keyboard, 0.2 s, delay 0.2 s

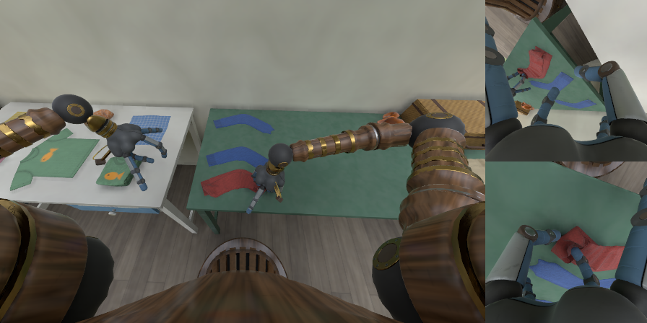R 106 722 335, -8 100 5, -84 -9 54, 36, tips 0 -28 178, 146 0 158, 0 28 179, -145 0 158. L -363 558 393, 43 90 4, -90 43 -8, 51, tips 0 35 179, 146 0 157, 0 -35 179, -146 0 158. Base. Head 0 56. Camera 1547, 0 83 56, 100 0 0

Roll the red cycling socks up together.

R> f2 x1
